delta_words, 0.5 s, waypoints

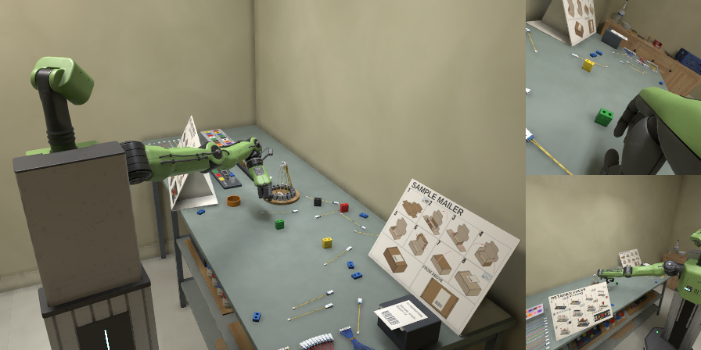R 9 839 1643, 13 99 -8, 27 -11 -96, 10, tips 17 29 106, 17 65 108, 6 43 74, -10 40 66. Base. Camera 913, 0 41 91, 100 1 0

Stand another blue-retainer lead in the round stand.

R left 4 down 54 away 21 tipaway 5 ccw 3 tipright 6t500500500i500500500m500500500r500500500 B500500500
